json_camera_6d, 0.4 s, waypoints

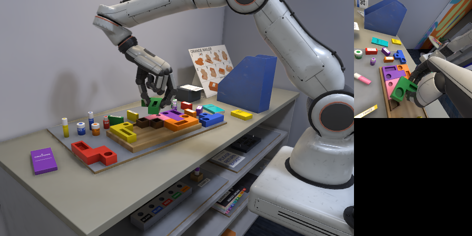R -73 -57 927, -2 93 37, 100 5 -7, 29, tips 21 41 176, 33 91 178, 8 92 177, -14 60 79, -31 59 72. Base. Camera 1158, 3 -93 -36
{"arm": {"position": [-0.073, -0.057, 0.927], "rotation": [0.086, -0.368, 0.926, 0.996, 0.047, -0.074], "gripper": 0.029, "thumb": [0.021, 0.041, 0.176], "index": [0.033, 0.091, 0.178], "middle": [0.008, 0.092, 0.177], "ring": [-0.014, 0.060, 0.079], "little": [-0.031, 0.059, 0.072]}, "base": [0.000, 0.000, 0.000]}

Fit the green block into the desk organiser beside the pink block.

{"arm": {"position": [-0.058, -0.044, 0.895], "rotation": [0.506, -0.303, 0.808, 0.862, 0.198, -0.466], "gripper": 0.014, "thumb": [0.023, 0.066, 0.169], "index": [0.032, 0.079, 0.175], "middle": [0.008, 0.081, 0.173], "ring": [-0.015, 0.060, 0.079], "little": [-0.030, 0.059, 0.072]}, "base": [0.000, 0.000, 0.000]}
